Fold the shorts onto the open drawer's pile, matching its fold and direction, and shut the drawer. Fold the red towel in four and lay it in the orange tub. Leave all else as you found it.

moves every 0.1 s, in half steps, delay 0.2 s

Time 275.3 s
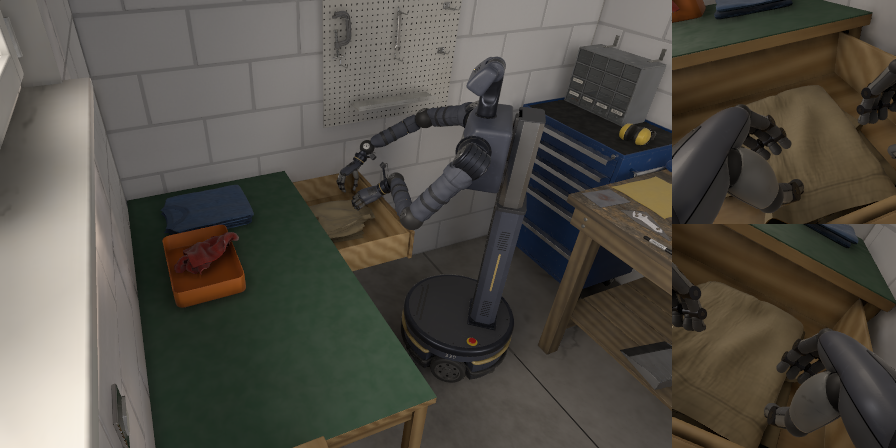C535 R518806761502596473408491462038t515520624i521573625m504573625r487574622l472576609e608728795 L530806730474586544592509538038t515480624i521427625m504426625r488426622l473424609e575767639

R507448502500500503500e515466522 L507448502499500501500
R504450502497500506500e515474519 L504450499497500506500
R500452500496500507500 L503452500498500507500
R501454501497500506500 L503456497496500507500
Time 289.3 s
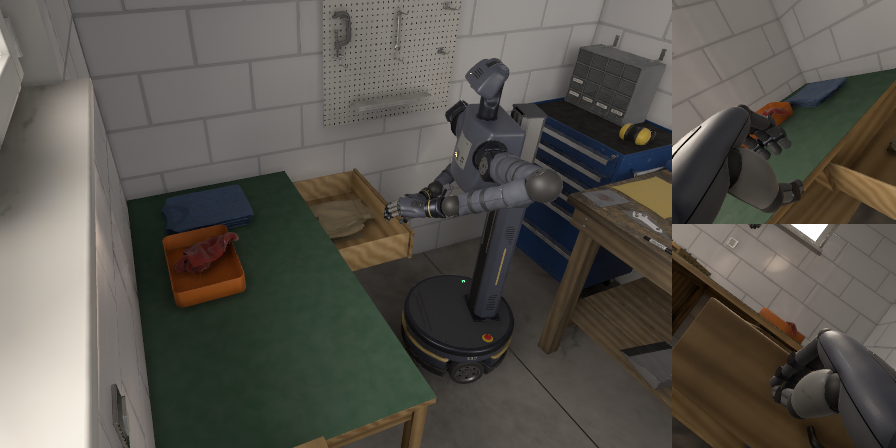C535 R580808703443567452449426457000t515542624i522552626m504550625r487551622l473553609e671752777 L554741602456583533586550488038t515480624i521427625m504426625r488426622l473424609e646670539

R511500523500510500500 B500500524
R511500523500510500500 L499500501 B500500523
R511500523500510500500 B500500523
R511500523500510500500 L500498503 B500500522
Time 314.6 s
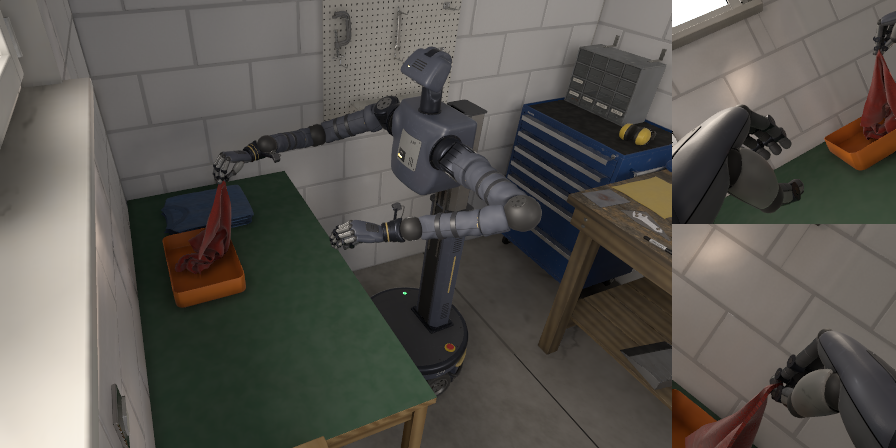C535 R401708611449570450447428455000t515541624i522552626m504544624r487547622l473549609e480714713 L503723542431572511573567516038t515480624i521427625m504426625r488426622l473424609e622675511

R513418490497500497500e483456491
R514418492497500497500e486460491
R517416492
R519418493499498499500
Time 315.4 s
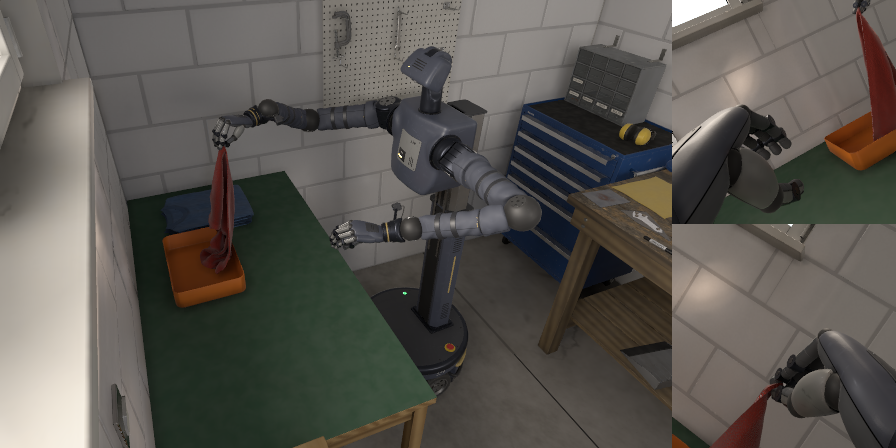C535 R407673607452570447445429456000t514541624i522552626m504544624r487547622l473549609e473696709 L503724542431572511573567516038t515480624i521427625m504426625r488426622l473424609e622675511

R518446499
R514462498499500499500
R510474499
R506486500
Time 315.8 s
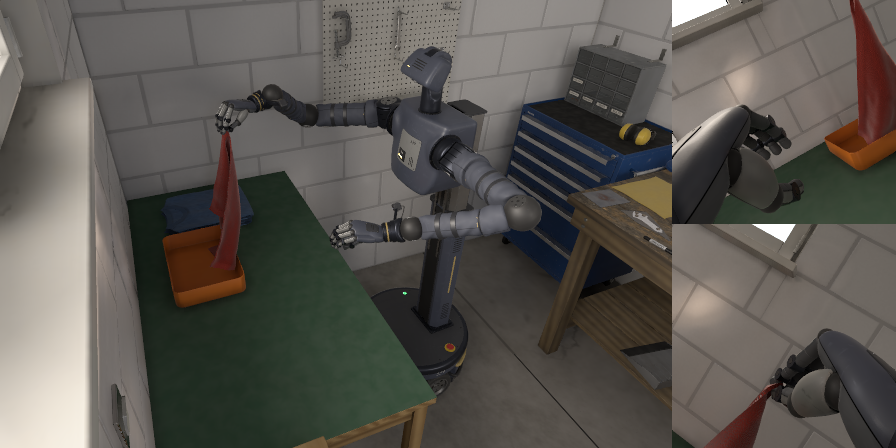C535 R411661607452570446445429457000t514541624i522552626m504544624r487547622l473549609e471690707 L503723542431572511573567516038t515480624i521427625m504426625r488426622l473424609e622675511

hold
hold
hold
hold
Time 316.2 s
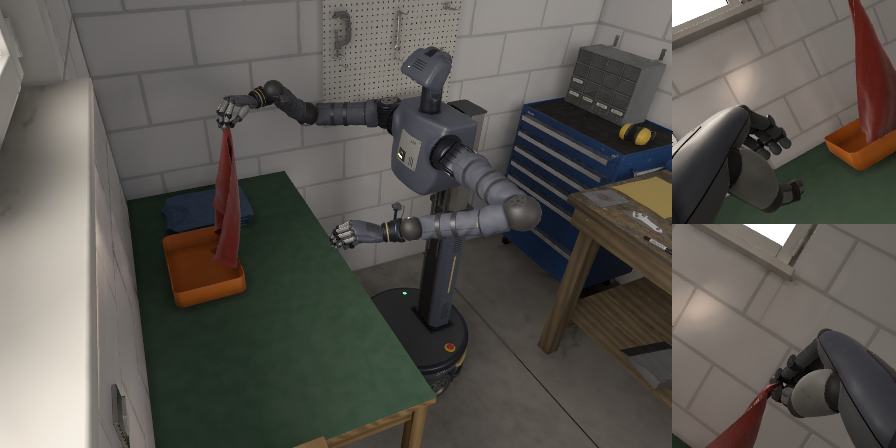C535 R412658607453570446444429457000t514541624i522552626m504544624r487547622l473549609e471688706 L503723542431572511573567516038t515480624i521427625m504426625r488426622l473424609e622675511

hold
hold
hold
hold
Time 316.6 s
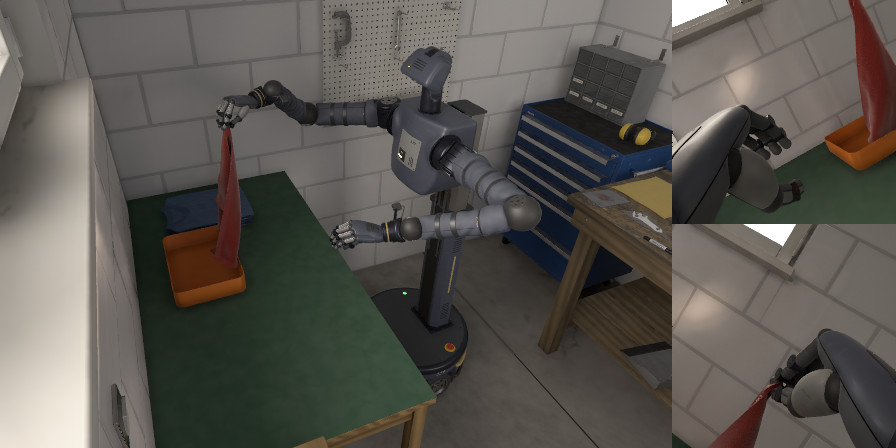C535 R412658607453570446444429457000t514541624i522552626m504544624r487547622l473549609e471688706 L503723542431572511573567516038t515480624i521427625m504426625r488426622l473424609e622675511

hold
hold
hold
hold
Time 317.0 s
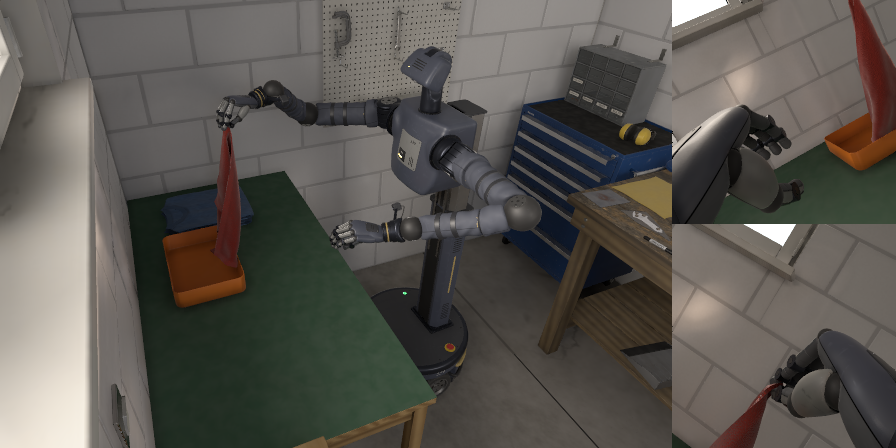C535 R412658607453570446444429457000t514541624i522552626m504544624r487547622l473549609e471688706 L503723542431572511573567516038t515480624i521427625m504426625r488426622l473424609e622675511

hold
hold
hold
hold
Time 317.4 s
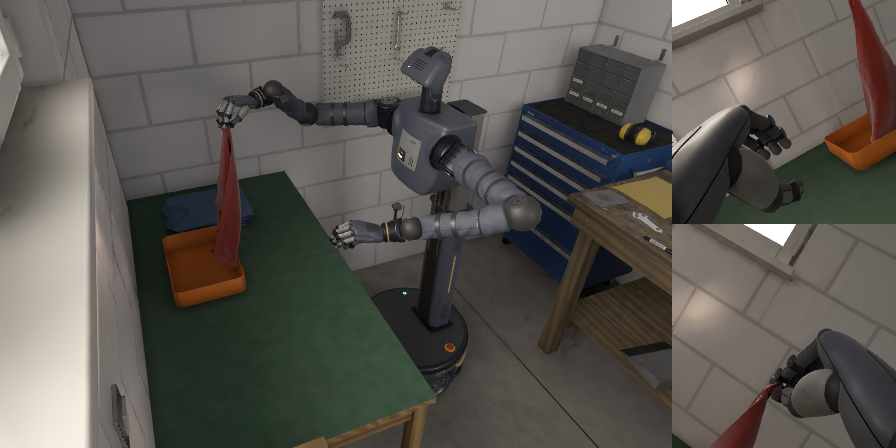C535 R412658607453570446444429457000t514541624i522552626m504544624r487547622l473549609e471688706 L503723542431572511573567516038t515480624i521427625m504426625r488426622l473424609e622675511

hold
hold
hold
hold
hold
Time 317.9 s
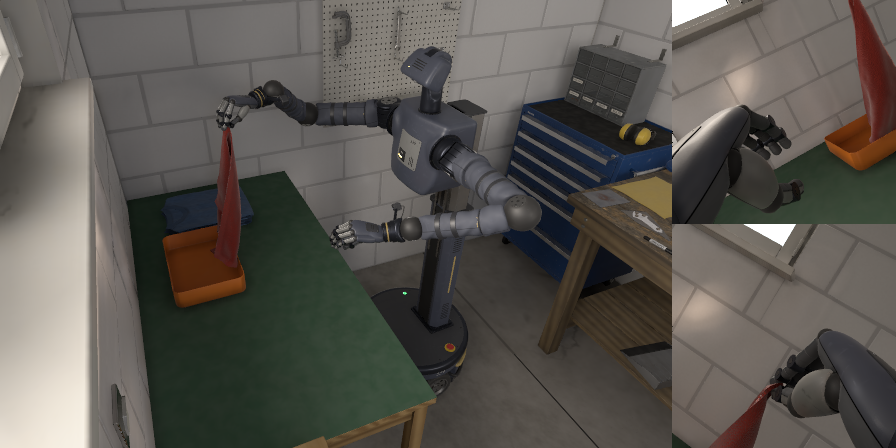C535 R412658607453570446444429457000t514541624i522552626m504544624r487547622l473549609e471688706 L503723542431572511573567516038t515480624i521427625m504426625r488426622l473424609e622675511

hold
hold
hold
hold
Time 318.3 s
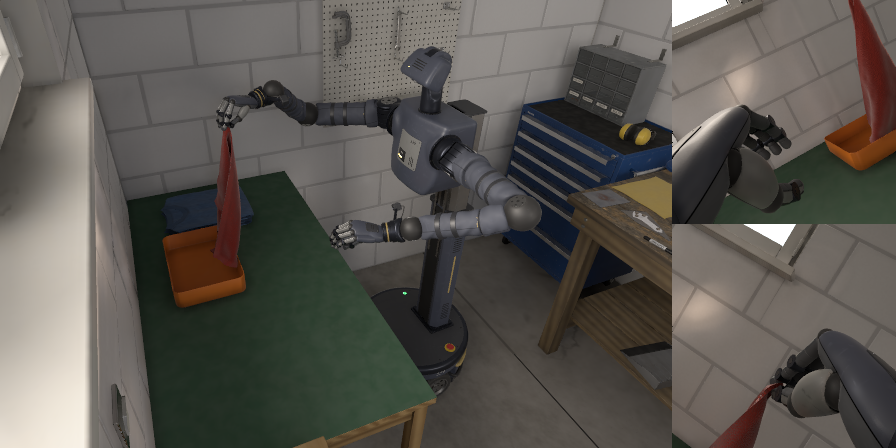C535 R412658607453570446444429457000t514541624i522552626m504544624r487547622l473549609e471688706 L503723542431572511573567516038t515480624i521427625m504426625r488426622l473424609e622675511

hold
hold
hold
R500496500
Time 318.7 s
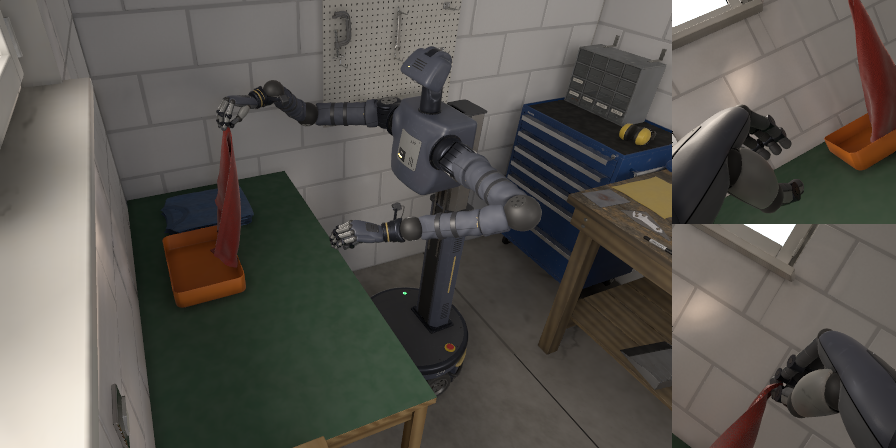C535 R412658607453570446444429457000t514541624i522552626m504544624r487547622l473549609e471688706 L503723542431572511573567516038t515480624i521427625m504426625r488426622l473424609e622675511

R499492501
R497486500499500501500
R496480498
R496472496497498503500
R496466496496498504500
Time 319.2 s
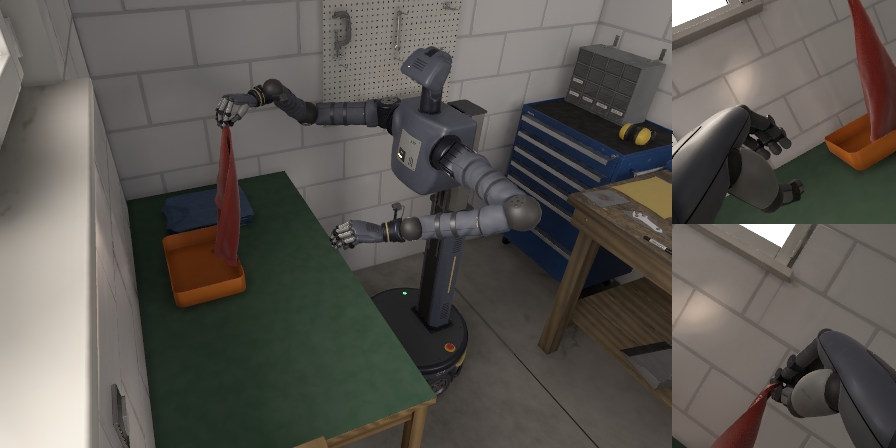C535 R411656607452569446445429457000t514541624i522552626m504544624r487547622l473549609e471687705 L503723542431572511573567516038t515480624i521427625m504426625r488426622l473424609e622675511

R497462497496500504500
R496458498494500503500e497476491
R499454499496498504500
R499452499496498504500
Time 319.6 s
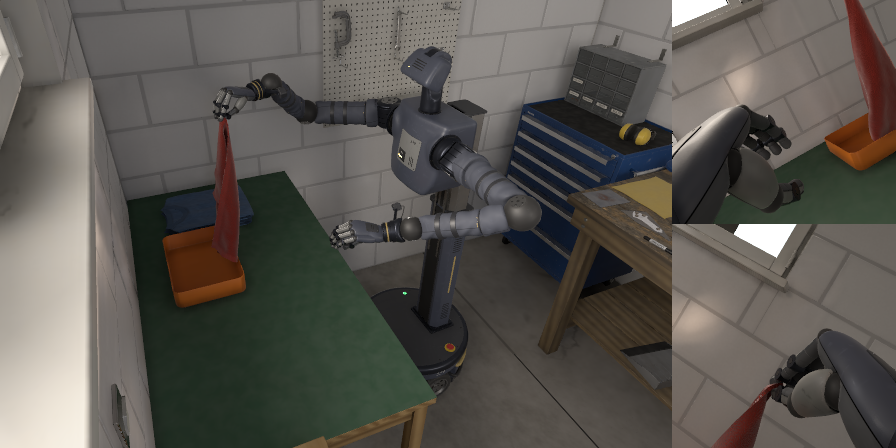C535 R411649606451567444447426459000t514541624i522552626m504544624r487547622l473549609e470684703 L503723542431572511573567516038t515480624i521427625m504426625r488426622l473424609e622675511

R501450499494498505500
R501450499494498505500
R503450497494498505500
R506448497493498504500
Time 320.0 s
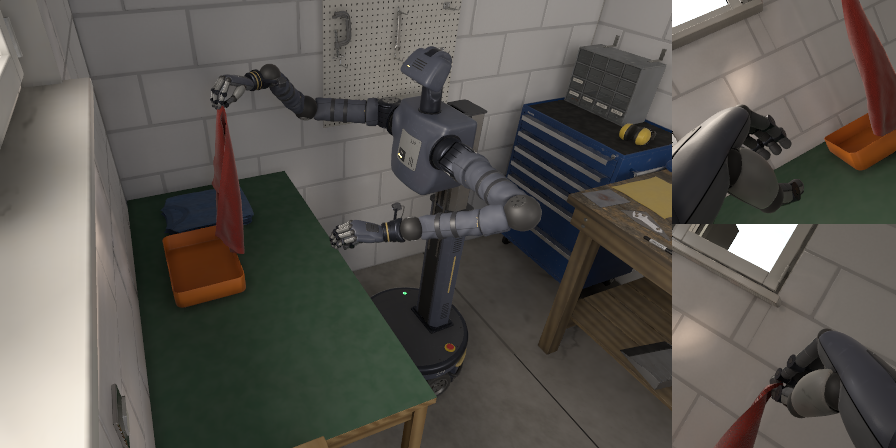C535 R410639605450563440450423461000t514541624i522552626m504544624r487547622l473549609e470679701 L503723542431572511573567516038t515480624i521427625m504426625r488426622l473424609e622675511

R514444498493498504500
R520442498494498505500
R528444498496498504500
R534454495496498504500
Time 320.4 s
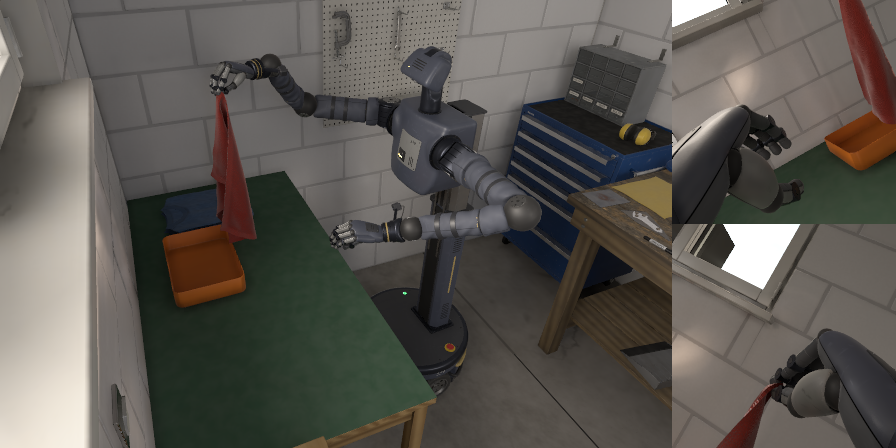C535 R412627604449558437453420464000t514541624i522552626m504544624r487547622l473549609e470675698 L503724542431572511573567516038t515480624i521427625m504426625r488426622l473424609e622675511

R538468494494498503500
R541484491496498501500
R544494489e501498507
R551500485499498501500
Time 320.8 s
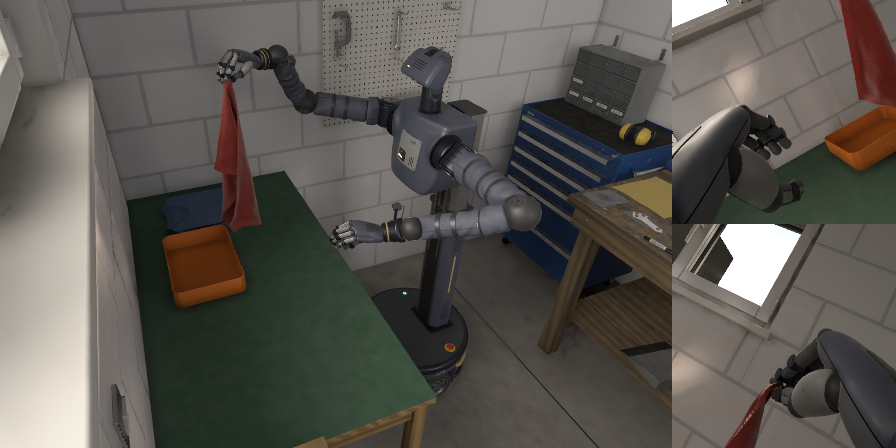C535 R419619603448555434455417466000t514541624i522552626m504544624r487547622l473549609e470671697 L504723542431572511573567516038t515480624i521427625m504426625r488426622l473424609e622675511

R559502483499498499500
R564502478
R567502475499498499500
R567502475
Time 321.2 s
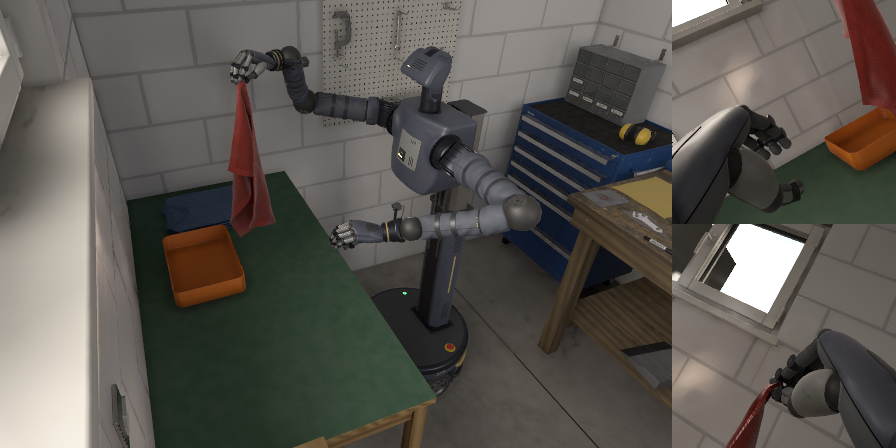C535 R431619600449554433455417466000t514541624i522552626m504544624r487547622l473549609e470671697 L503723542431572511573567516038t515480624i521427625m504426625r488426622l473424609e622674511

R566504476500496500500
R564504475
R560506476
R559510478500498497500
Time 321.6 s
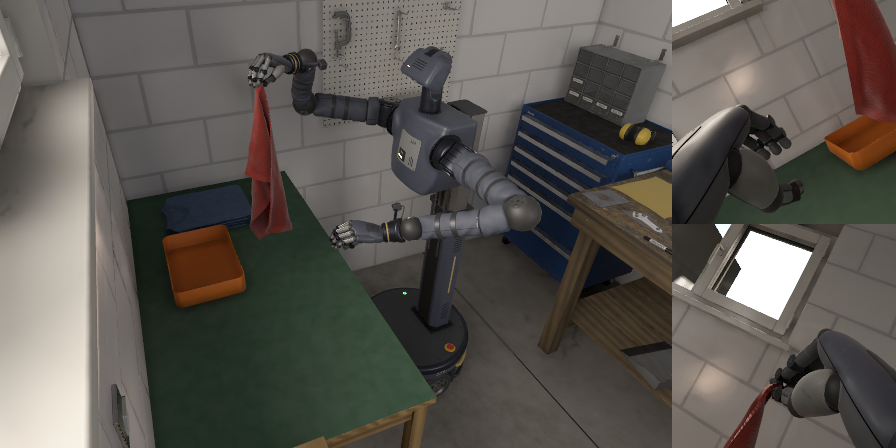C535 R445619594451554432456417466000t514541624i522552626m504544624r487547622l473549609e470671693 L503724542431572511573567516038t515480624i521427625m504426625r488426622l473424609e622674511

R556512478
R553516478
R549518479e502496482
R544520480
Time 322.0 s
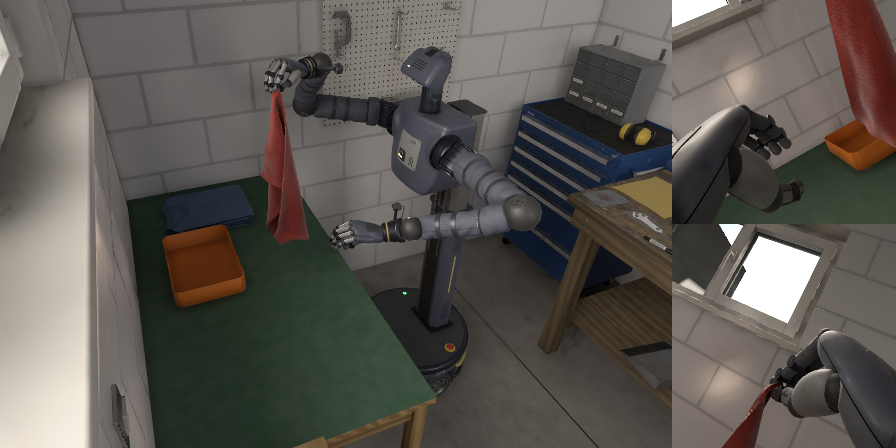C535 R457622589452554431455417466000t514541624i522552626m504544624r487547622l473549609e470670688 L503723542431572511573567516038t515480624i521427625m504426625r488426622l473424609e622674511

R540518481501498499500
R536516483
R530514485
R523512489
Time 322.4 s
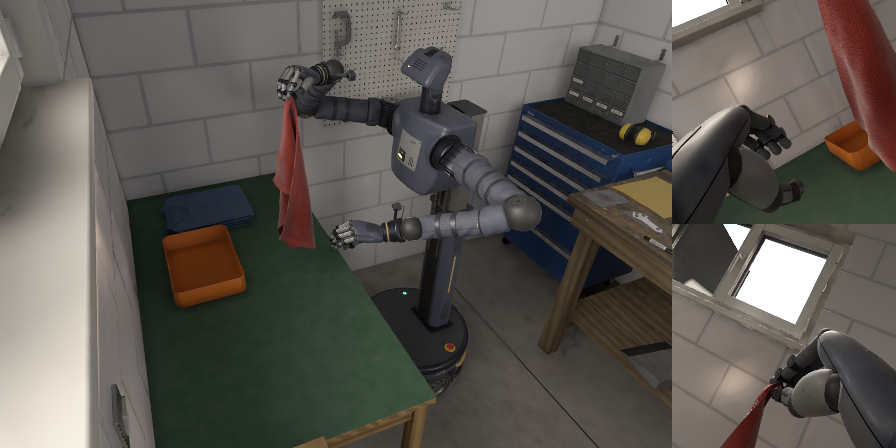C535 R466626585452555431455418465000t514541624i522552626m504544624r487547622l473549609e471670684 L503723542431572511573567516038t515480624i521427625m504426625r488426622l473424609e622675511

R516508493499500499500
R510504496
R504502499
hold
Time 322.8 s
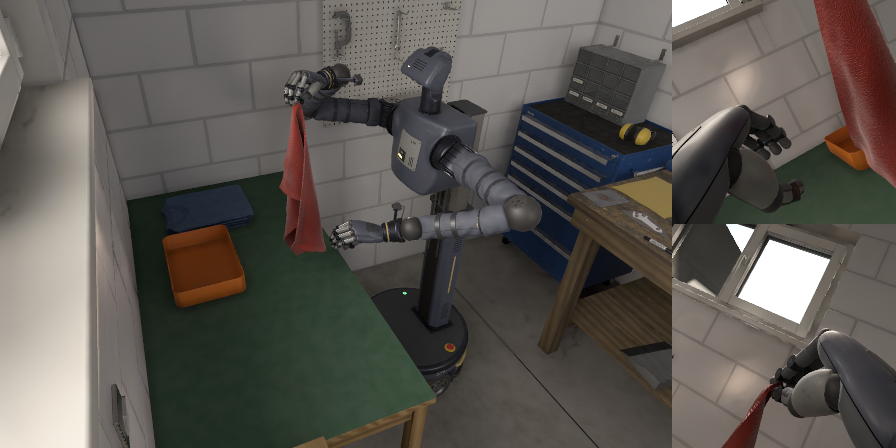C535 R471628583453555431455418465000t514541624i522552626m504544624r487547622l473549609e471671681 L503723542431572511573567516038t515480624i521427625m504426625r488426622l473424609e622675511

hold
hold
hold
hold
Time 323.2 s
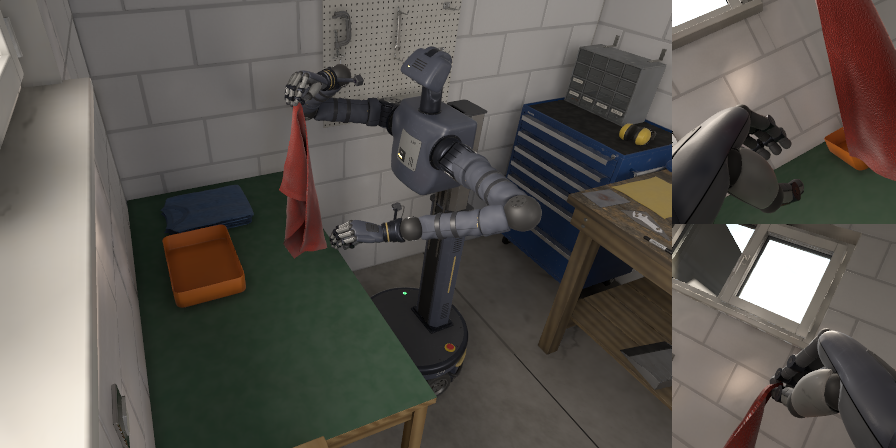C535 R471628583453555431455418465000t514541624i522552626m504544624r487547622l473549609e471671681 L503723542431572511573567516038t515480624i521427625m504426625r488426622l473424609e622675511

hold
hold
hold
hold
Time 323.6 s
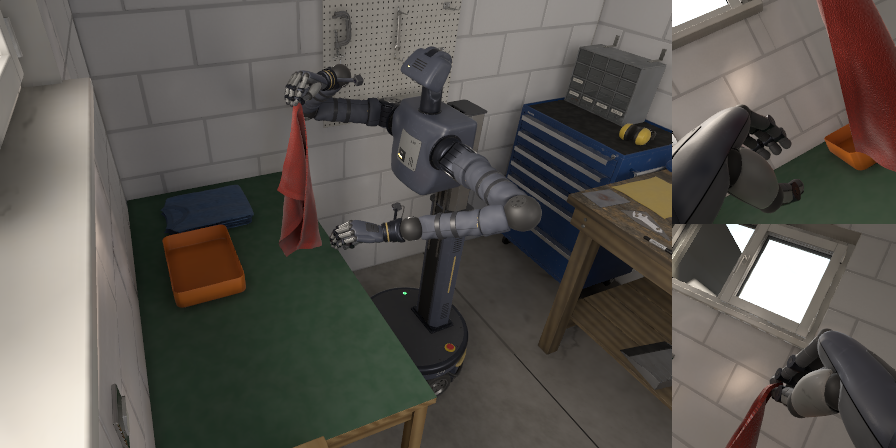C535 R471628583453555431455418465000t514541624i522552626m504544624r487547622l473549609e471671681 L503723542431572511573567516038t515480624i521427625m504426625r488426622l473424609e622675511

hold
hold
hold
hold
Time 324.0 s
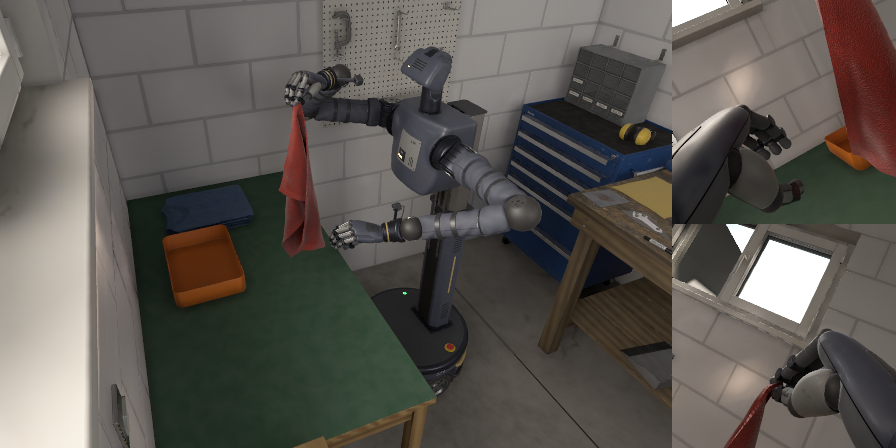C535 R471628583453555431455418465000t514541624i522552626m504544624r487547622l473549609e471671681 L503723542431572511573567516038t515480624i521427625m504426625r488426622l473424609e622675511

hold
hold
hold
hold
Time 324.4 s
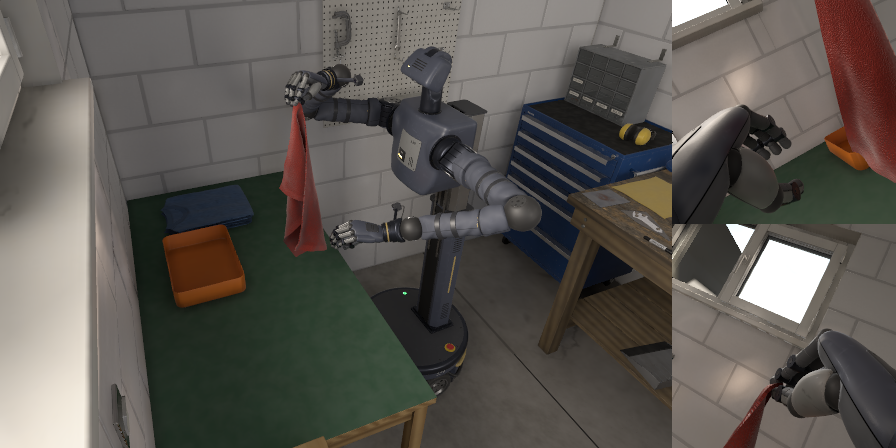C535 R471628583453555431455418465000t514541624i522552626m504544624r487547622l473549609e471671681 L503723542431572511573567516038t515480624i521427625m504426625r488426622l473424609e622675511

hold
hold
hold
hold
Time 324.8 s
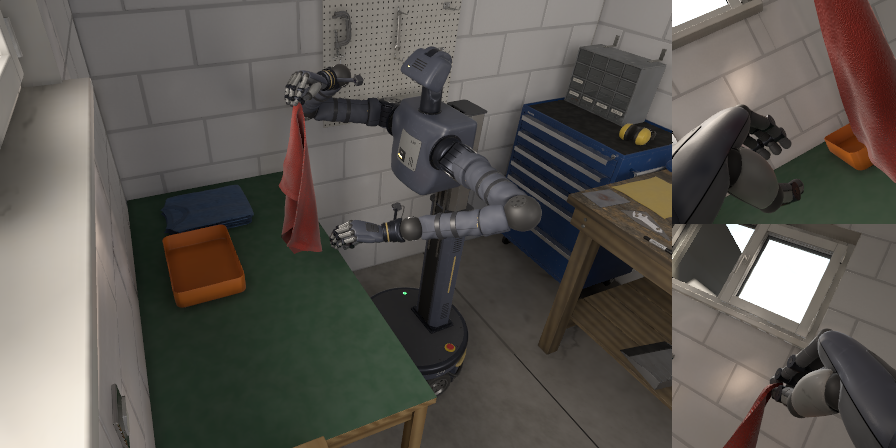C535 R471628583453555431455418465000t514541624i522552626m504544624r487547622l473549609e471671681 L503723542431572511573567516038t515480624i521427625m504426625r488426622l473424609e622675511

hold
hold
hold
hold
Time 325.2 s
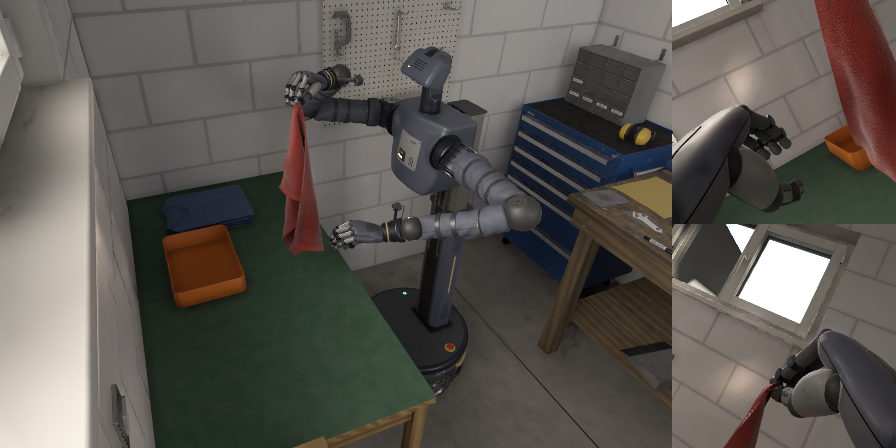C535 R471628583453555431455418465000t514541624i522552626m504544624r487547622l473549609e471671681 L503723542431572511573567516038t515480624i521427625m504426625r488426622l473424609e622675511

hold
hold
hold
hold
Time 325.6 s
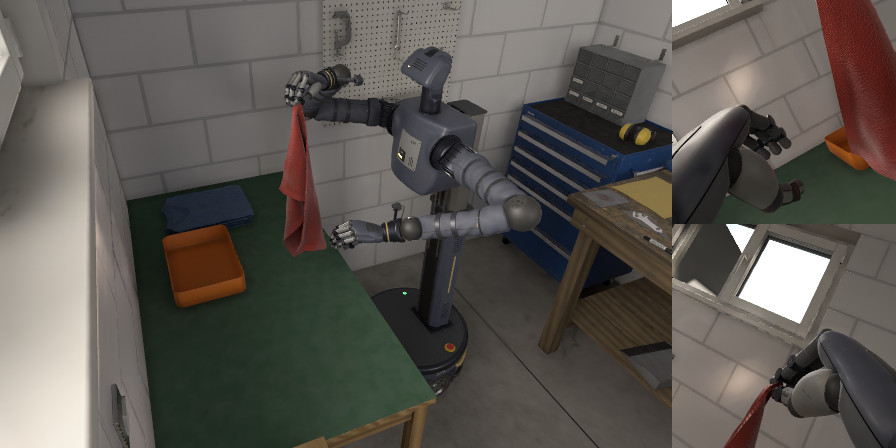C535 R471628583453555431455418465000t514541624i522552626m504544624r487547622l473549609e471671681 L503723542431572511573567516038t515480624i521427625m504426625r488426622l473424609e622675511

hold
hold
hold
hold
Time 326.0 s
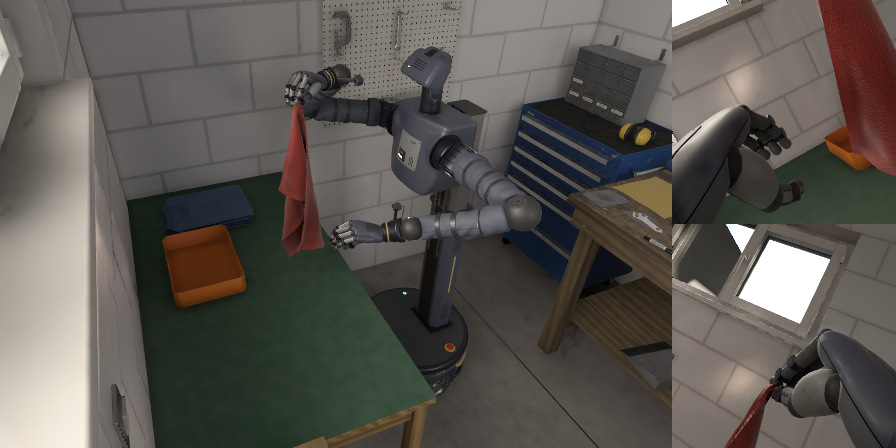C535 R471628583453555431455418465000t514541624i522552626m504544624r487547622l473549609e471671681 L503723542431572511573567516038t515480624i521427625m504426625r488426622l473424609e622675511

hold
hold
hold
hold
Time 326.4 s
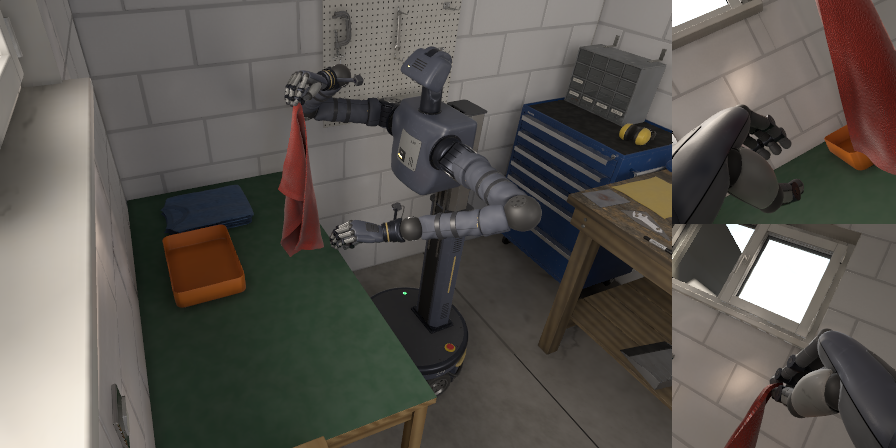C535 R471628583453555431455418465000t514541624i522552626m504544624r487547622l473549609e471671681 L503723542431572511573567516038t515480624i521427625m504426625r488426622l473424609e622675511

hold
hold
hold
hold
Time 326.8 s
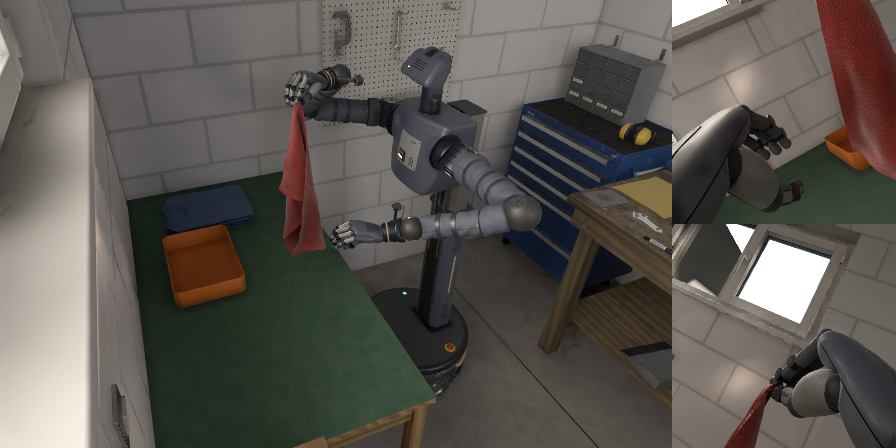C535 R471628583453555431455418465000t514541624i522552626m504544624r487547622l473549609e471671681 L503723542431572511573567516038t515480624i521427625m504426625r488426622l473424609e622675511

hold
hold
hold
hold
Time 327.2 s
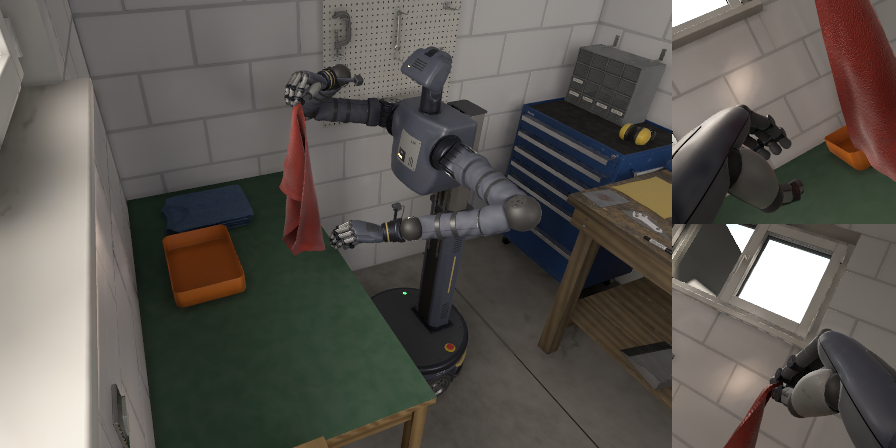C535 R471628583453555431455418465000t514541624i522552626m504544624r487547622l473549609e471671681 L503723542431572511573567516038t515480624i521427625m504426625r488426622l473424609e622675511

hold
hold
hold
hold
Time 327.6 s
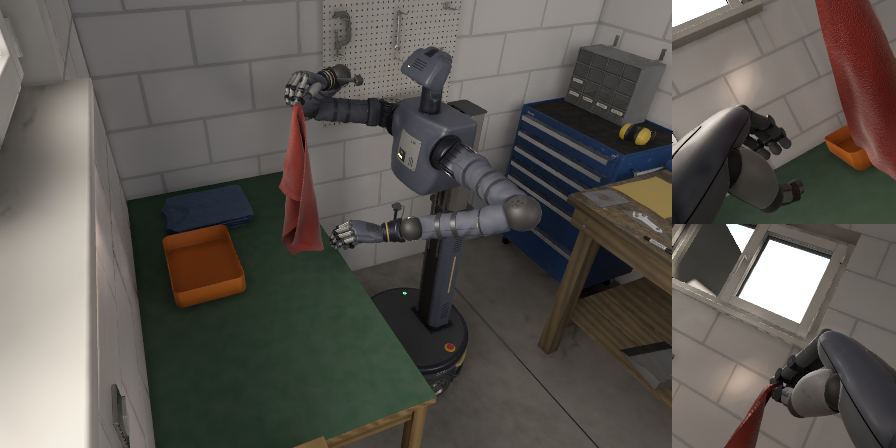C535 R471628583453555431455418465000t514541624i522552626m504544624r487547622l473549609e471671681 L503723542431572511573567516038t515480624i521427625m504426625r488426622l473424609e622675511

hold
hold
hold
hold
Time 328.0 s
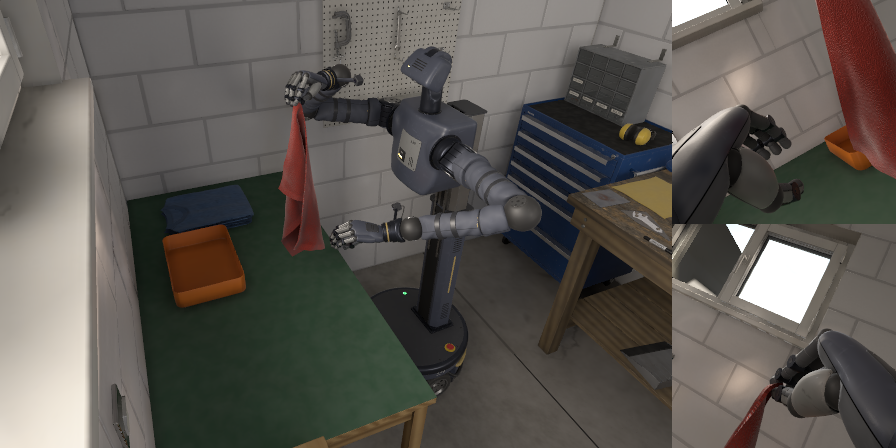C535 R471628583453555431455418465000t514541624i522552626m504544624r487547622l473549609e471671681 L503723542431572511573567516038t515480624i521427625m504426625r488426622l473424609e622675511

hold
hold
hold
hold
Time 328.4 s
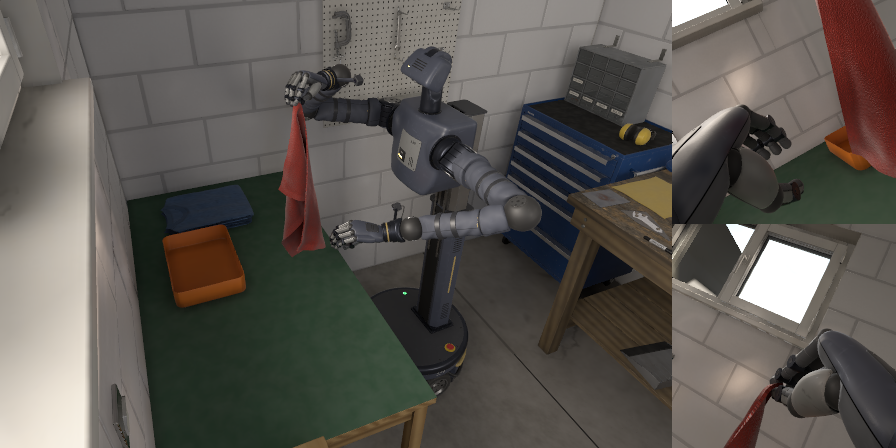C535 R471628583453555431455418465000t514541624i522552626m504544624r487547622l473549609e471671681 L503723542431572511573567516038t515480624i521427625m504426625r488426622l473424609e622675511

hold
hold
hold
hold
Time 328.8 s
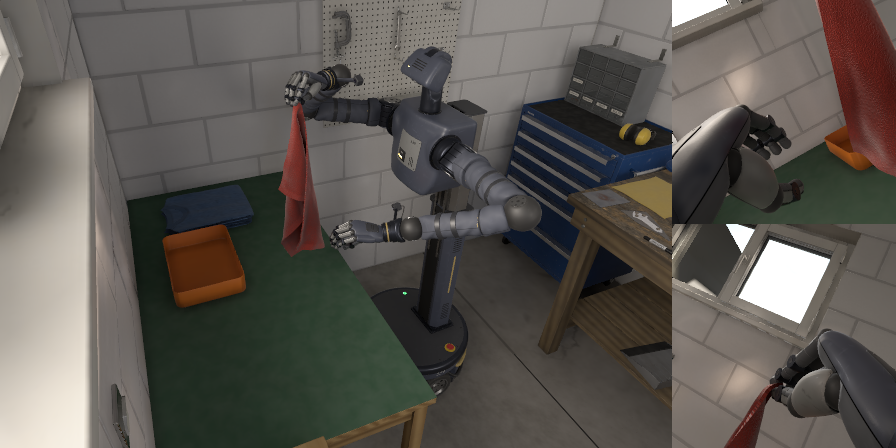C535 R471628583453555431455418465000t514541624i522552626m504544624r487547622l473549609e471671681 L503723542431572511573567516038t515480624i521427625m504426625r488426622l473424609e622675511

hold
hold
hold
hold
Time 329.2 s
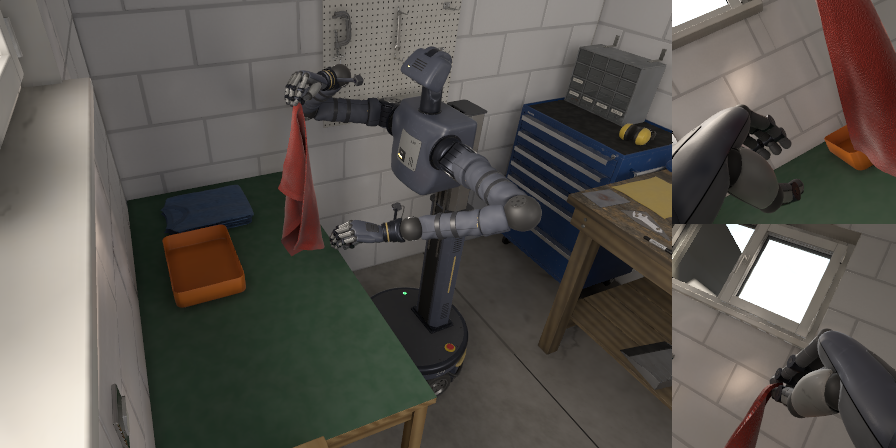C535 R471628583453555431455418465000t514541624i522552626m504544624r487547622l473549609e471671681 L503723542431572511573567516038t515480624i521427625m504426625r488426622l473424609e622675511

hold
hold
hold
hold
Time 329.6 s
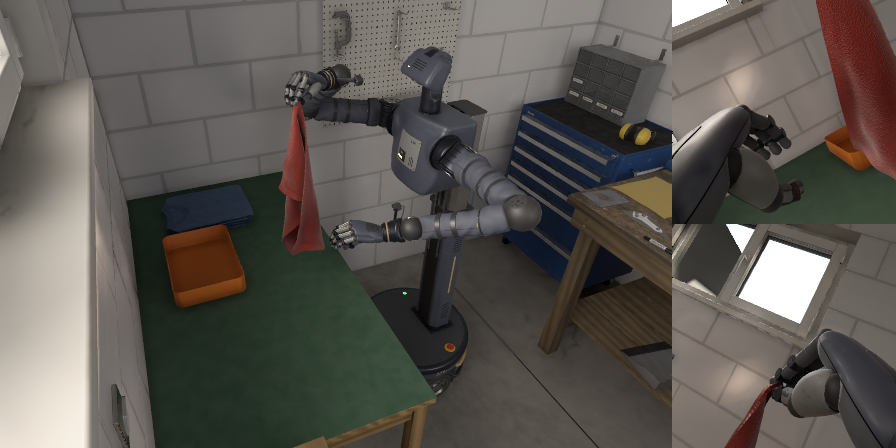C535 R471628583453555431455418465000t514541624i522552626m504544624r487547622l473549609e471671681 L503723542431572511573567516038t515480624i521427625m504426625r488426622l473424609e622675511

hold
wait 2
L500498500t500503500i500497500m500497500r500496500l500497500
R503500503500498500500 L497496500501502499500t500511500i500488500m500489500r500488500l500488500
R504498507500496500500 L496492498504504496500t500515500i500484500m500485500r500486500l500485499
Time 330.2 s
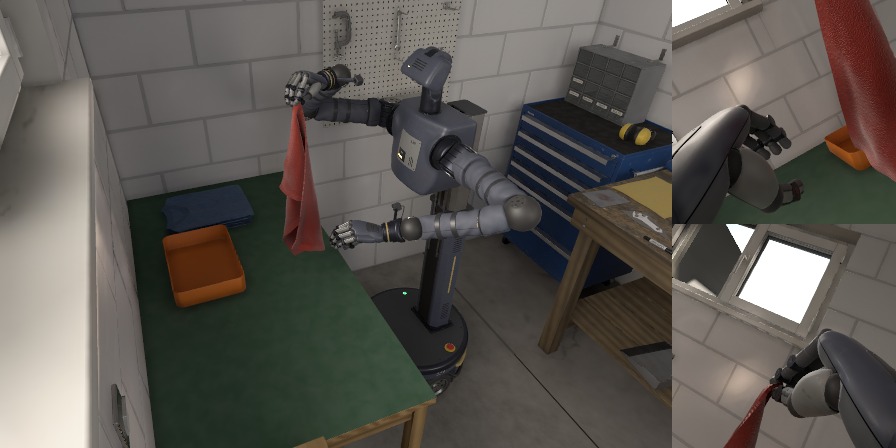C535 R471628583453555431455418465000t514541624i522552626m504544624r487547622l473549609e471671681 L503723542431572511573567516038t515480624i521427625m504426625r488426622l473424609e622675511

R504498510501494501500 L493488498507506496500r500488500
R505498511501490501500 L492484500509508495500t500507500i500494500
R507500513500490500500 L490480498509510495500
R507500516500488500500 L487476498510512493500
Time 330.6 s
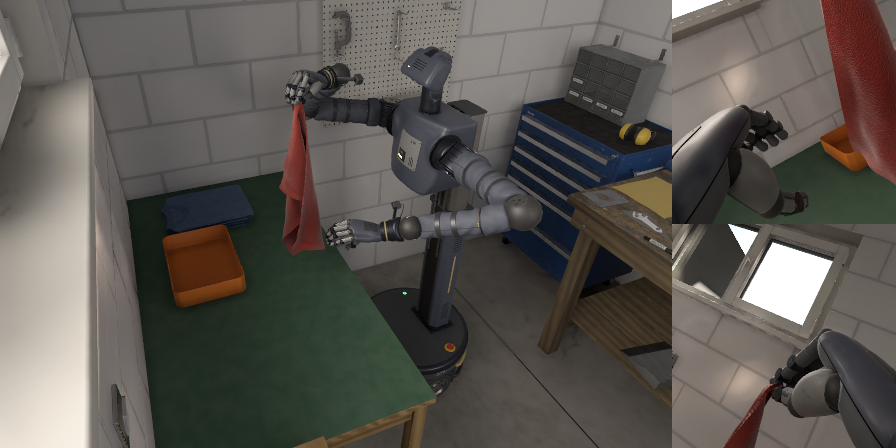C535 R472628584455555430456418463000t514541624i522552626m504544624r487547622l473549609e471671682 L502722542434573516575564516067t515494624i521411625m504412626r488412622l472409609e622674511

R508500517501486501500 L486476500512514492500
R509498519501484501500 L484474501513514490500
R509498521501484501500 L482472501514514489500
R509498521501484501500 L480472502516516488500
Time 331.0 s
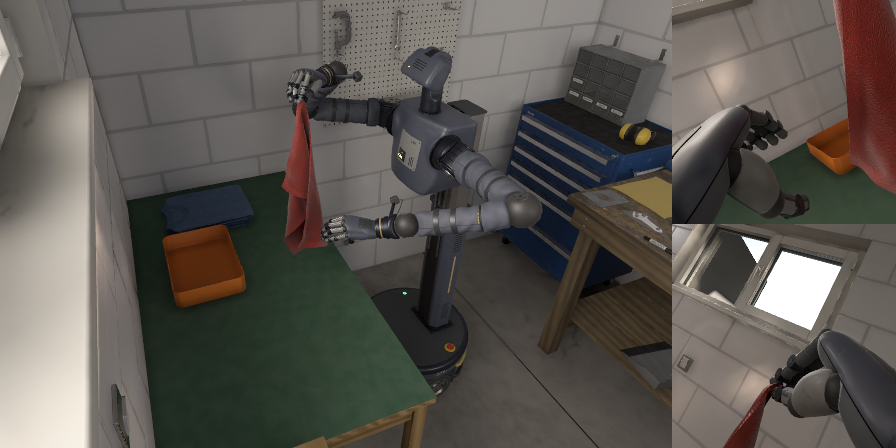C535 R473628587461555426460418459000t514541624i522552626m504544624r487547622l473549609e470673687 L500717542440575528580559514070t515496624i521410625m504411625r488410622l472409608e621672511

R509500521501482501500e499508534 L480474502516518488500
R511498520501482501500e499508534 L477474502516518488500
R511498520501482501500e499510534 L476472504516516488500
R511500520501482501500 L477474505517516489500e459478497
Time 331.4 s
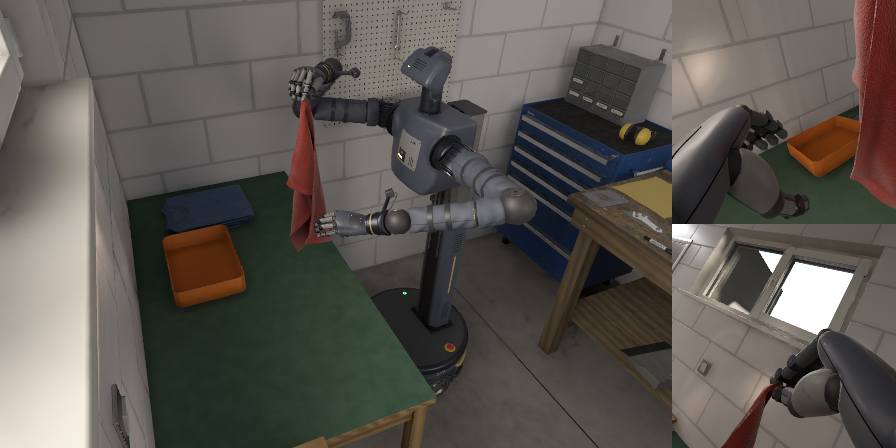C535 R476628591470556423467418454000t514541624i522552626m504544624r487547622l473549609e470675693 L496711543451576543586550510070t515496624i521410625m504411625r488410622l472409608e617669510

R509500521501482501500 L477474508517518489500
R508500520501482501500 L476474506516518491500
R508498520501482501500 L476476506516516488500e452474501
R509498519501482501500 L474478508515516486500e447464506
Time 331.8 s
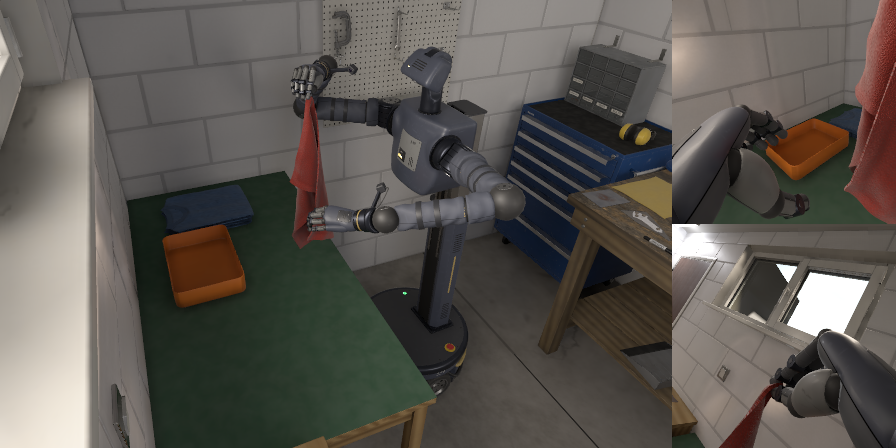C535 R478628595480556420474418449000t514541624i522552626m504544624r487547622l473549609e470677699 L492706545464573558591541504070t515496624i521410625m504411625r488410622l473409608e608665509

R511498517499482501500 L474478511513514485500e445464508
R509500519499484501500 L474480513512514483500e443462512
R508500517501484501500 L473480515513514482500e440464515
R508500517501484501500 L470478515513514482500e437468518
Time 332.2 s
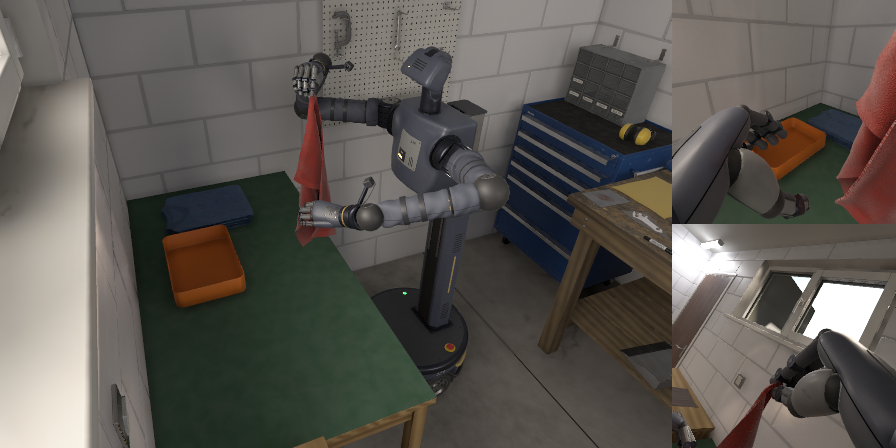C535 R481628599490556418482418446000t514541624i522552626m504544624r487547622l473549609e470679703 L487701547479569569595531497070t515496624i521410625m504411625r488410622l473409608e597659510

R509500516500484503500 L471482516513512482500e437470521
R509500516500484503500 L470482517513512485500e437478521
R509498516501484501500 L470482520513514485500
R508500514501484501500 L470484520512514483500
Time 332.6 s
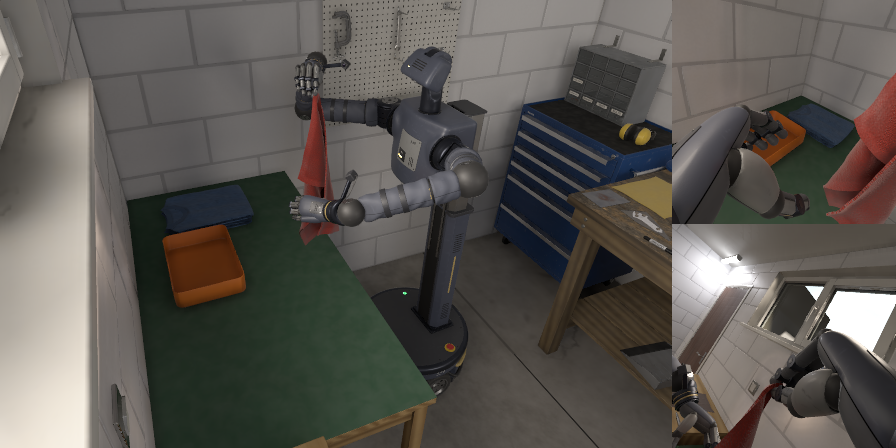C535 R483628602498556417490418444000t515541624i522552626m504544624r487547622l473549609e471681706 L481697551495564577598519490070t515496624i521410625m504411625r488410622l473409608e584651514

R507500513500484500500 L470486520512512483500
R507498513499486501500 L473486520512510486500
R507498513500488503500 L475488518510510488500
R507500510500488503500 L477490516509510489500
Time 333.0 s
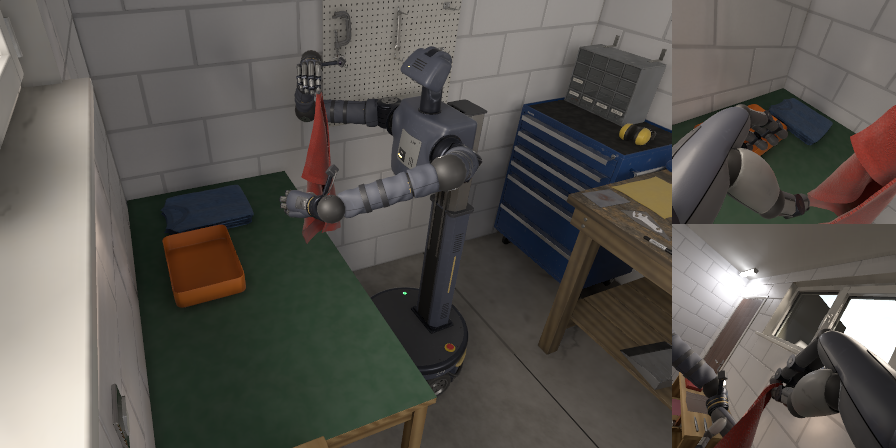C535 R485628606507557418497418443000t515542624i522552626m504544624r487547622l473549609e471684707 L475693556510556582598509482070t515496624i521410625m504411625r488410622l473409608e571650519

R507500507500490500500e500504500 L480492516507508490500
R505500506500492500500e501500504 L484494515506506492500
R503498506501494501500 L488494511506506492500e479510509
R504500504 L493494507e486514502
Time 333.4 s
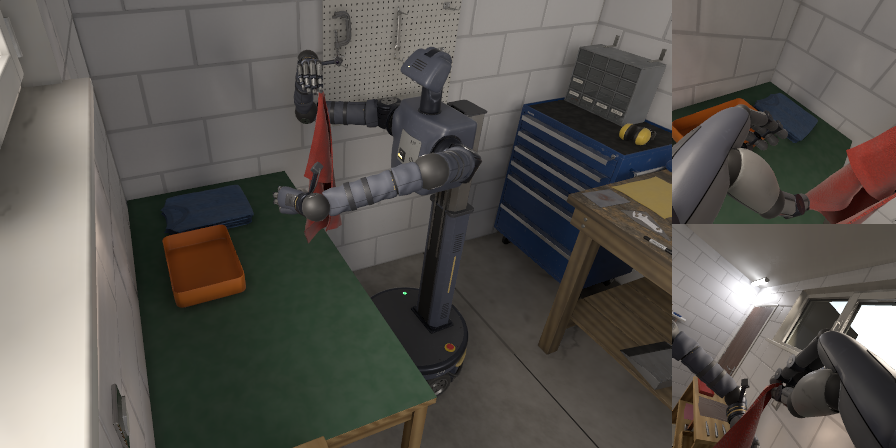C535 R486628608513557419502418443000t515542624i522552626m504544624r487547622l473549609e471685706 L471691559520550584597503476070t515496624i521410625m504411625r488410622l473409608e561651523

R503500503500498500500 L494500503503502497500e492518500
hold
hold
hold
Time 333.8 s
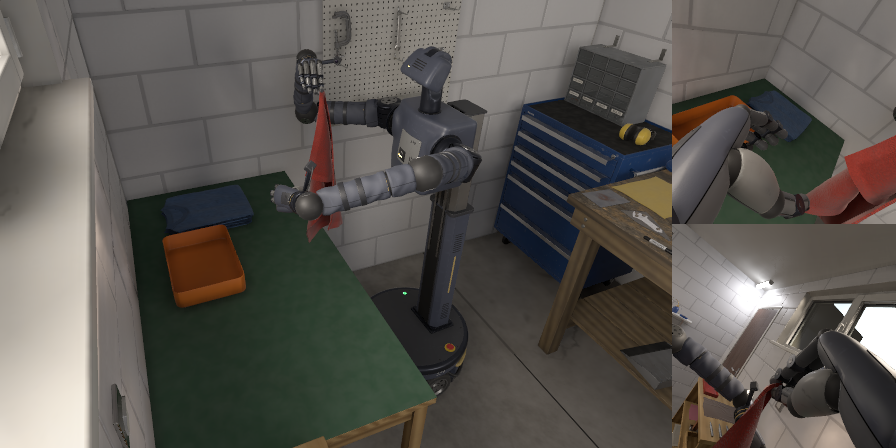C535 R487628608515557419504418443000t515542624i522552626m504544624r487547622l473549609e471685707 L469690561524547585596500473070t515496624i521410625m504411625r488410622l473409608e557653524

hold
hold
hold
hold
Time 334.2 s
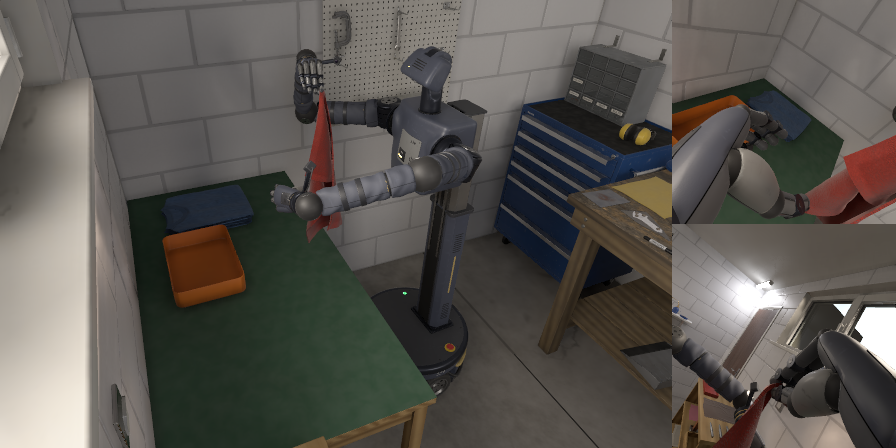C535 R487628608515557419504418443000t515542624i522552626m504544624r487547622l473549609e471685706 L469690561524547585596500473070t515496624i521410625m504411625r488410622l473409608e557654524

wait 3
R503500500500498500500
R503500500500496500500
R506500500500494500500
R508500500500492500500
